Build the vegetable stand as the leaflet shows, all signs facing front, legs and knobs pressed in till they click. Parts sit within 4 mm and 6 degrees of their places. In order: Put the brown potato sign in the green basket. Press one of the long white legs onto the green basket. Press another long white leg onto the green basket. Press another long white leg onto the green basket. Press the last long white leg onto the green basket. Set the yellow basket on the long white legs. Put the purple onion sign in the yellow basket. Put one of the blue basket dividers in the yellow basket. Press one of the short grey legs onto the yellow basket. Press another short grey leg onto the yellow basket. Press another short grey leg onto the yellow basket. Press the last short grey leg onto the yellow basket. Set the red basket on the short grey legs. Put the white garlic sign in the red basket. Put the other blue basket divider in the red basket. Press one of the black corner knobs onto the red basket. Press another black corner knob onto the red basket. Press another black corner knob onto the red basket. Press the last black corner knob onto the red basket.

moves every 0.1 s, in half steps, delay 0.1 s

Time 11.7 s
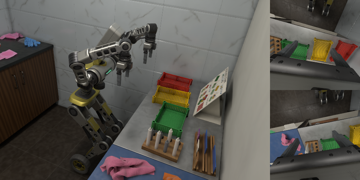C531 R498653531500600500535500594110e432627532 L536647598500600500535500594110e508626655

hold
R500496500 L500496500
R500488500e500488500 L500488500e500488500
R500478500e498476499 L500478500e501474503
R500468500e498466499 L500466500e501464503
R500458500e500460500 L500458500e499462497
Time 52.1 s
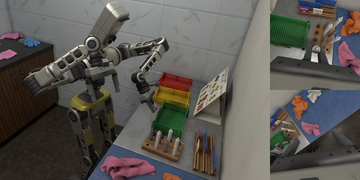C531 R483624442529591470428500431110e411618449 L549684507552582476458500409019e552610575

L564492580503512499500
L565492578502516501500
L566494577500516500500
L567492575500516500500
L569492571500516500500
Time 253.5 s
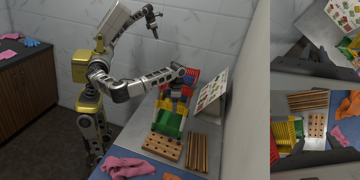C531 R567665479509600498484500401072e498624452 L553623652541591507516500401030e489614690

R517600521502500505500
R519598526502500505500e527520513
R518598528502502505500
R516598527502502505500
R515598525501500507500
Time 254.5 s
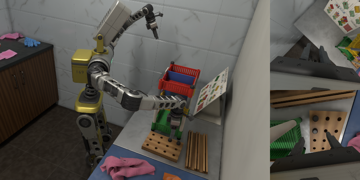C531 R574710489500600500483500401072e510638459 L554623652541591507516500401030e489614690

hold
R501502498502500501474
R501524498
R500546500
R500552500
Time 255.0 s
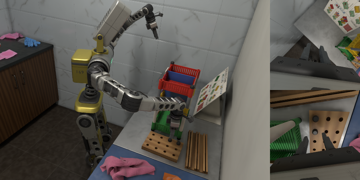C531 R574716489500600500483500401046e511640459 L553623652541591507516500401030e489614690

R498548499e508510506
R498538499e506508505 Le503504497
R501524498
R502512501
hold
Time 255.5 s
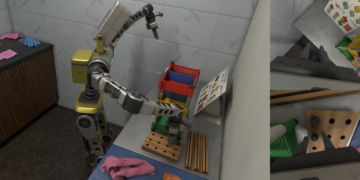C531 R574725489500600500483500401046e512643461 L554623652541591507516500401030e490615690

hold
R500500500498500499460
R498500499498500499460
R500500500500500500460
R500500500500500500490
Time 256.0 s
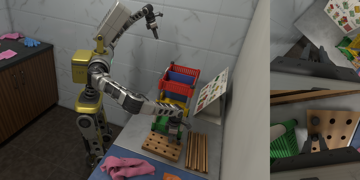C531 R573725489500600500483500401022e512643461 L553623652541591507516500401030e490615690

R500500500500500500490
R500500500500500500490
hold
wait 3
R500472500
R498442499
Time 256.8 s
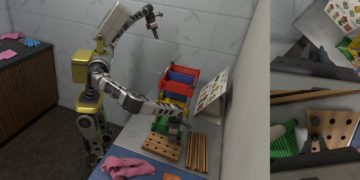C531 R574722489500600500484500401022e512642460 L554623652541591507516500401030e490615690

R489418499
R478408499502500501500
R473404496502498501500
R467404496
R466402498
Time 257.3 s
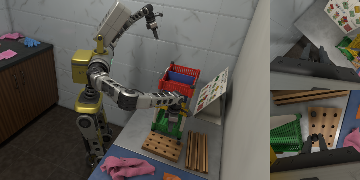C531 R568697488501600500484501401022e504633454 L554623652541591507516500401030e490615690

R465402499499498502500e468466483
R467404505e477462492
R471404511
R474404519499498502500
R479402526
